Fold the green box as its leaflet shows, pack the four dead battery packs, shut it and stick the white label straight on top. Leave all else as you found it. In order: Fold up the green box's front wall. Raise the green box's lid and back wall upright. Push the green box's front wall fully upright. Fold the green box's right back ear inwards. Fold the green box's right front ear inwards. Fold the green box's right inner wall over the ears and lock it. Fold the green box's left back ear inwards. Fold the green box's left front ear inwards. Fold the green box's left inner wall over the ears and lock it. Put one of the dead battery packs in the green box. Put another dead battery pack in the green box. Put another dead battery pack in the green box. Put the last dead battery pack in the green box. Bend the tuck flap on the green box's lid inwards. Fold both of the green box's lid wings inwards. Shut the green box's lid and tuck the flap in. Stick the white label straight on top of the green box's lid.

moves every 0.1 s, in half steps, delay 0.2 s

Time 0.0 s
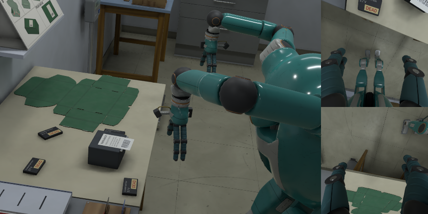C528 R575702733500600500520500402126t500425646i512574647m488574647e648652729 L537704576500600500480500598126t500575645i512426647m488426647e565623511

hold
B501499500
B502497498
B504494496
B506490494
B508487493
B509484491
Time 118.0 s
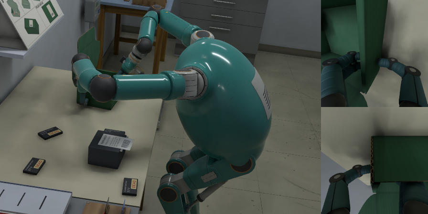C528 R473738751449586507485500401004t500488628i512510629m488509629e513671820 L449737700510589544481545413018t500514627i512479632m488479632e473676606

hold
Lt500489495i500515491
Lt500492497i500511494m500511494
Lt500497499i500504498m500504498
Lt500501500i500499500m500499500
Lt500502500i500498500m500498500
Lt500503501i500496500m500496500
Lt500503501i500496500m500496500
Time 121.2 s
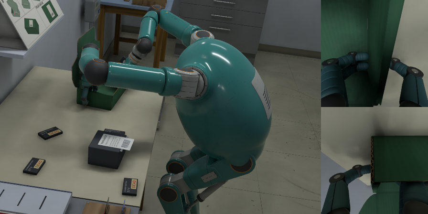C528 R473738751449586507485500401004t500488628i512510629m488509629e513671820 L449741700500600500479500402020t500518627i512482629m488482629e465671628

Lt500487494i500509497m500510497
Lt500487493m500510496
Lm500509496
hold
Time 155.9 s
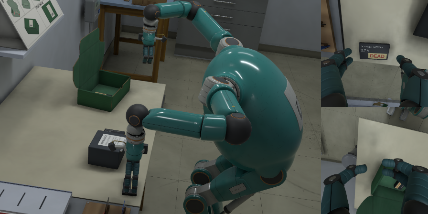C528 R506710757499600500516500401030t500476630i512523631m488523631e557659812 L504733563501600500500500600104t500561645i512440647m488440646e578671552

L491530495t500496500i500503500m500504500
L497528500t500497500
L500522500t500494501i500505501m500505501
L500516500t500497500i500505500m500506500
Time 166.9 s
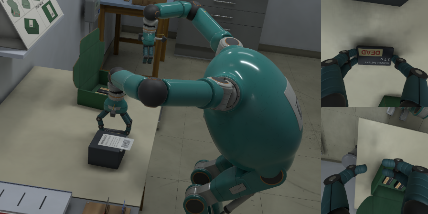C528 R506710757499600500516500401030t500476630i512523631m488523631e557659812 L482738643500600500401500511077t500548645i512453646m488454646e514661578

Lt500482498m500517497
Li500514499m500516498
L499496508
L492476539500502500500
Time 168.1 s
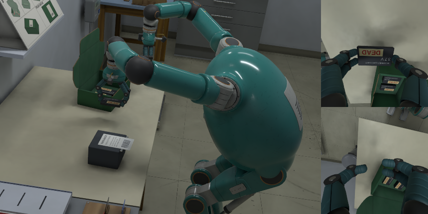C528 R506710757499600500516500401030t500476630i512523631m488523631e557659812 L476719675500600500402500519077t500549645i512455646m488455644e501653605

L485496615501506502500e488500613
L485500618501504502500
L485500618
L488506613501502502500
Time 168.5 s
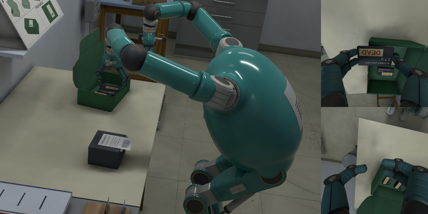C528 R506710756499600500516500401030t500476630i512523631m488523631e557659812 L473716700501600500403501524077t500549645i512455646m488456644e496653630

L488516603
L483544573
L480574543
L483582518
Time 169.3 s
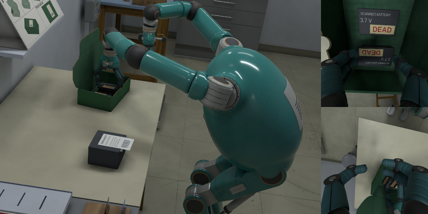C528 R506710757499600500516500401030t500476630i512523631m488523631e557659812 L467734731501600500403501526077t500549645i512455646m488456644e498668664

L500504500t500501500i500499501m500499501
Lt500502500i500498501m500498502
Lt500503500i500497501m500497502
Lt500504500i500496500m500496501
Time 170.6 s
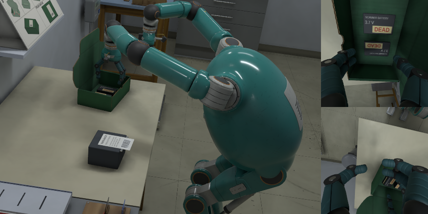C528 R506710757499600500516500401030t500476630i512523631m488523631e557659812 L469719731500600500403500526087t500553645i512449647m488448646e500660662

hold
hold
R479470499492484509500t500498500i500502500m500502500 L485482458500534500500t500496500i500504500m500505500
R456440496485468517500 L472466415500568500500t500489495i500512494m500512494
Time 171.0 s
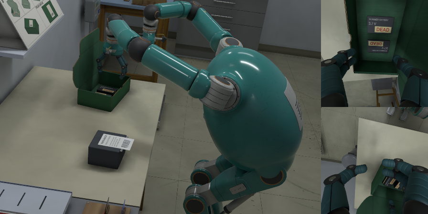C528 R506710757499600500516500401030t500476630i512523631m488523631e557659812 L469716730500600500403500526087t500552645i512449647m488448646e500659662

R448428492483462521500 L466458397500578500500t500488494i500512493m500512493e482474408
R447430493481462522500 L469460398499578498500t500491493i500513487m500513487
R448430497481462522500 L470458402497578500500t500493493i500512488m500512488
R448432497483462521500 L470460402498578501500t500489489i500511491m500512491
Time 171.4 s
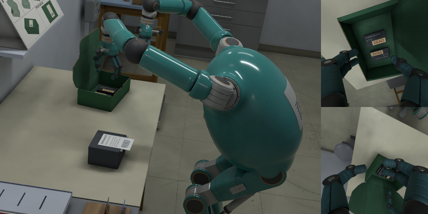C528 R498700755490599490535494406033t500474630i512525631m488525631e558658812 L464710716500600500421500561067t500543642i512459643m488459642e497655648

R448432495483464521500 L467460402500578500500i500509496m500509496
R447430493480464520500e481494485 L466460400499578498500t500493494i500502499m500502499
R445436494481462522500e475494481 L470462405497578500500t500496499i500503500m500503500
R442444497483462521500e468496474 L470464415498578501500t500497500
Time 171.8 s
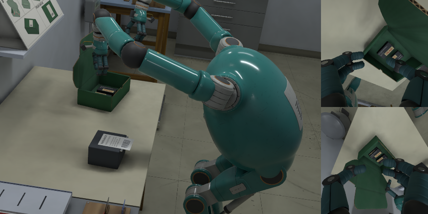C528 R485682754480593469564489424034t500474630i512525631m488525631e554657809 L457700691500600500476499597040t500530630i512473631m488473631e496653626

R434458493483462521500 L471472439505578504500t500505506i500503499m500503499
R427472491481464522500 L471484469512576509500t500500503i500507498m500507498
R419488489481464522500 L473492498517574512500t500498499i500501500m500501500
R416496489483464521500 L475498517521574514500i500499500m500499500
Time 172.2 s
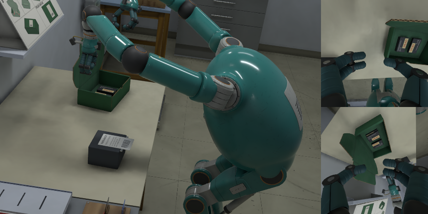C528 R473672752478585453582490444034t500474630i512525631m488525631e547657804 L451693676499600502527498596037t500528630i512475631m488475631e497652618

R426502489486470518500 L473500521523574513500m500497501
R443502491488478514500 L473500521523574513500
R469500496495488509500 L474500522523572513500e493516508
R492500499498496504500 L473502524524574514500
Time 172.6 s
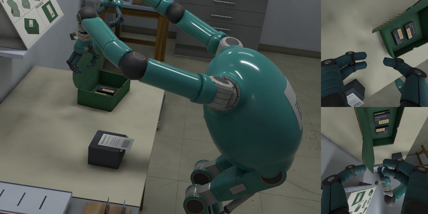C528 R454670749482574435596498471034t500474630i512525631m488525631e531659786 L444692679496597522579490560034t500526629i512475630m488476630e496658615

R500500503 L473500524522574516500
L473500524521572514500
L477500520519560511500
L483502513515546509500
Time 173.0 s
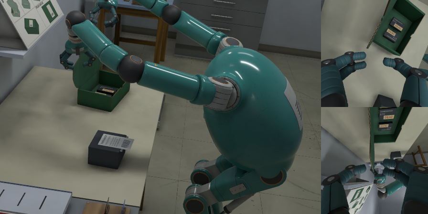C528 R452670748482572433597500474034t500474630i512525631m488525631e530659784 L439692684502593537599492514034t500526629i512475630m488475630e494661618

L490502507508526507500
hold
hold
L500500500500500500500
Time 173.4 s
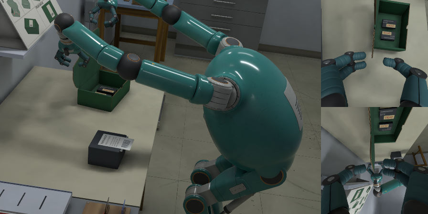C528 R452670748482572433597500474034t500474630i512525631m488525631e530659784 L435693687511588545598499479034t500526629i512475630m488475630e493663628

hold
R495512491t500502499i500499499m500499499 L499512506500502500500t500495500i500505500m500505500
R488532474t500505498i500496498m500496498 L499532516499504498500
R486542465t500504500i500496500m500496500 L500546523499506498500t500495500m500504500
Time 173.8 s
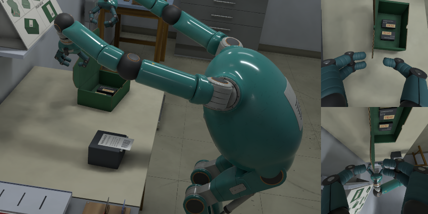C528 R452670748482572433597500474034t500474630i512525631m488525631e530659784 L435693687511588546598499478034t500526629i512475630m488475631e493663628

R487536467t500504500i500490500m500490500 L503542523t500497499i500502499m500502499
R493526475t500502501i500496501m500496501e501512504 L505532516t500499500i500503500m500503500
R497516482t500502500i500495500m500495500 L503520510t500498500i500505500m500505500
R498508494t500502500i500495500m500495500 L502510506t500497501
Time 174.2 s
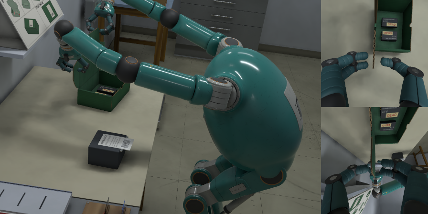C528 R449678741482572433597500474023t500479629i512519631m488519630e529664784 L436701692513589545597498475024t500521629i512480630m488480630e492667631

Rt500503500 Lt500496500i500504500m500505500
Rt500504500i500495500m500495500 Lt500496500i500505500m500505500
Rt500504500i500495500m500495500 Lt500497500m500505500
R500500500t500504500i500495500m500495500 Lt500497500i500505500m500505500
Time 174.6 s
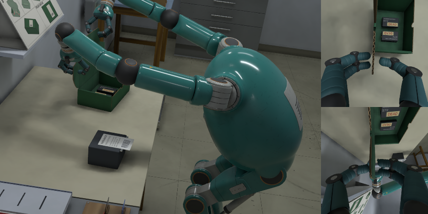C528 R449680740482572433597500474015t500481629i512514631m488514631e529664785 L436703693513589545597499475016t500518629i512485630m488485630e492669630

Rt500504500i500495500m500495500 Lt500496500i500505500m500505500
Rt500504500i500495500m500495500 Lt500496500i500505500m500505500
Rt500504500i500495500m500495500 Lt500496500i500505500m500505500
Rt500505500 L500500500t500496500i500505500m500499500
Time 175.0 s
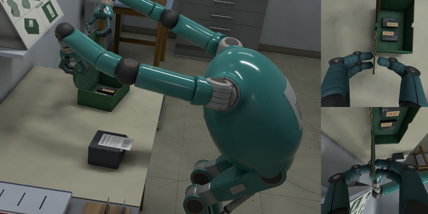C528 R449680740482572433597500474004t500486630i512508631m488508631e529664785 L436703693513589545597499475005t500513630i512491630m488491631e492669630

Rt500505500i500501500 Lt500496500i500499500m500498500
R504500499502500506500t500503498i500497498m500497498 Lt500500499i500501500m500501500
R513500497506500518500t500508494i500492495m500492495 L503500500501500502500t500495496i500505497m500507497
R524502494509500531500t500513490i500487492m500488492 L504500499502500506500t500491492i500511493m500511494
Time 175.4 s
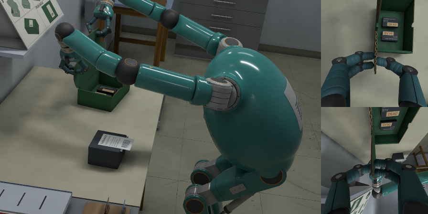C528 R449680740482572433597500474000t500489630i512507631m488506631e529664785 L436703693513589545597499475001t500510630i512492631m488491631e492668630

R530506492512500541500t500513490 L506500498503500508500t500487490i500513492m500512492
R534508492512500549500t500514490i500487492m500488493 L506500498502500506500t500487491i500511493m500511493
R537514492514500555500e574518577 L506500498502500509500m500511494
R537522492518500559500e579514570 L508498497502498509500
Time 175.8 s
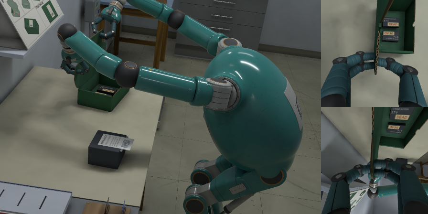C528 R454680739463570438593527475000t500490629i512505630m488505630e538668798 L437704693509588546597503475000t500509628i512495630m488494630e492669625

R535528493518500562500 L508500497503500508500
R528534494516500561500 L505500496503500508500
R520538497517500558500 L503498498
R513540497517500555500 L503498498501500502500
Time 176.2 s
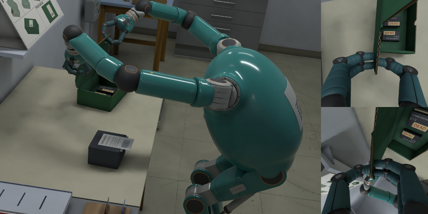C528 R461683737435553446571568480000t500490629i512505630m488504630e553672813 L439704692503588548596510475000t500509629i512495630m488494630e492670619

R506542498517500552500e522568516
R500544500515500552500e515598509
R494544502513500553500i500490494e514612502
R490544503515502552500e511624491
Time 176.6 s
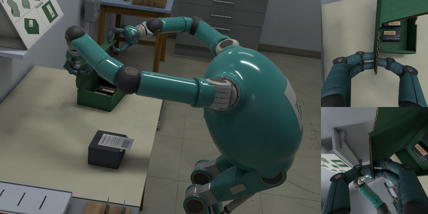C528 R464688736418527450536593491000t500489629i512503630m488504630e563680819 L439704692501588548596512475000t500509629i512494630m488494630e493670616

R485544504513502550500
R482540503513502546500
R481536505511502540500
R482532506508502530500t500512493i500494496m500492495
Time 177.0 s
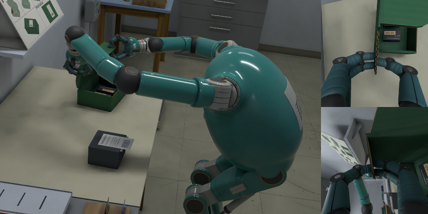C528 R463693736413494451491600503000t500488630i512502630m488504631e566710816 L439704692501587548596512476000t500509629i512494630m488494630e493670616

R486526505503502513500t500504498i500498499m500497499
R490520503t500499500i500501500m500501500
Rt500498500i500503500m500502500
Rt500498499i500504500m500504499 L501500502
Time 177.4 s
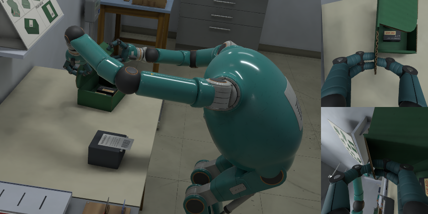C528 R462695737415482450476597506000t500486630i512502630m488505632e568721812 L439704692501587548596512476000t500509629i512494630m488494630e493670616

Rt500497499i500506500m500506499
Rt500492500i500514500m500512499
Rt500492500m500510500
hold
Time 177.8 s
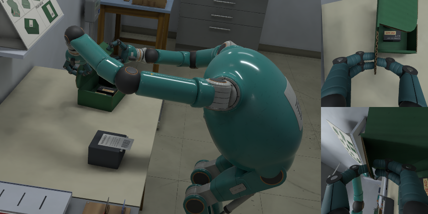C528 R461696736415483450477597506010t500481630i512506630m488509630e568722811 L439704692501587548596512476000t500509628i512494630m488494630e493670616

hold
R498500501499502496500t500498499i500505500m500505500
R506488498494500479500t500494498i500508500m500508500
R512476496491500462500t500494499m500507500 Lt500488492i500512492m500512492
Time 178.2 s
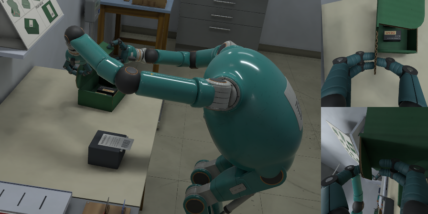C528 R461696737414483451478597506028t500473630i512518630m488518631e568722811 L439704692501587548596512476000t500509628i512494630m488494630e493670616

R519470495488500451500
R522466496485500448500e494372528
R526464495485500448500t500500501
R532466493488500451500t500503501
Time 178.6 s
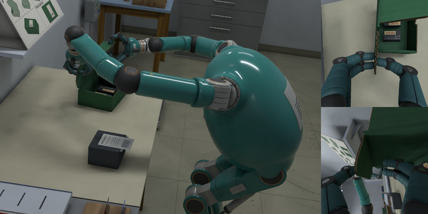C528 R464692736413505451507600498041t500466629i512525630m488525631e566703818 L439704692502587548596512475000t500509629i512494630m488494630e493670616

R538466491489500456500t500504500
R542470498491500459500t500506500
R538480536494504456500t500506500
R532488574498508451500t500504500
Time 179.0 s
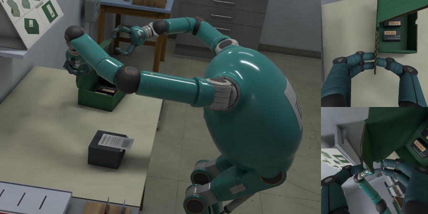C528 R471685734419530450541591489039t500469630i512525630m488525631e566681820 L439704692502587548596512475000t500509628i512494630m488494630e493670616

R528492589497510447500
R526496589497510444500
R503506579496508442500
R473520564496508442500
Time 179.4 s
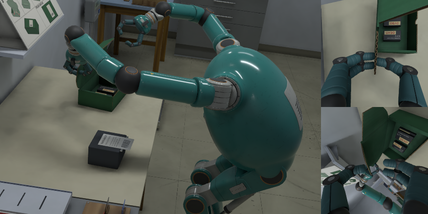C528 R479683750432557454570569483034t500473630i512525630m488525631e575669822 L439704692502587548596512475000t500509629i512494630m488494630e493670616

R443536547497510444500
R424546533498510446500
R424546523501508452500
R437540516501508462500
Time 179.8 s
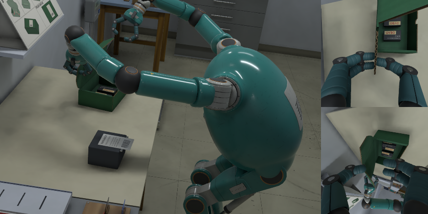C528 R472688764458580456591535476034t500474630i512525630m488525631e564669818 L439704692502588548596512475000t500509628i512494630m488494630e493670616

R462526509500506477500
R485512504501504492500
hold
hold
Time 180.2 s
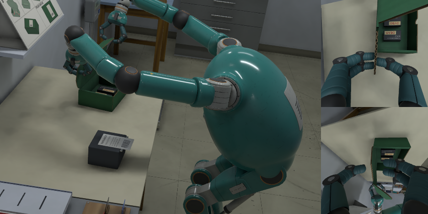C528 R461695767477587457595512473034t500474630i512525630m488525631e544670805 L439704692502588548596512475000t500509628i512494630m488494630e493670616

hold
hold
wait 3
R490520490500498497500t500504500i500495501m500495500
R481540479499498496500t500508500i500491501m500491500e485512487
